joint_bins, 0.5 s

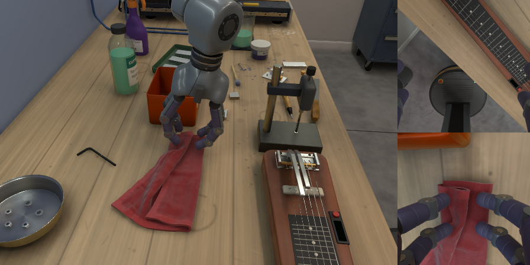R joints 43 92 -57 92 -97 69 48, 534 -585 48, 12 -12 -98, -69 70 -17, 33, tips 22 -26 176, 22 26 176, -22 25 176, -22 -26 176. L joints 101 20 -89 74 -82 97 -35, 615 -44 275, 0 0 -100, 0 -100 0, 151, tips 22 88 176, 22 -88 176, -22 -88 176, -22 88 176. Torso joints 612. Camera 885 -134 504, -50 -60 -62, -77 64 1

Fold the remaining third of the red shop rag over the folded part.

169 66 132 68 107 182 145 59 128 128 128 128 128 128 128 128 128 128 128 128 128 128 128 128 128 128 128 255 128 128 128 128 128 128 128 128 128 128 128 128 128
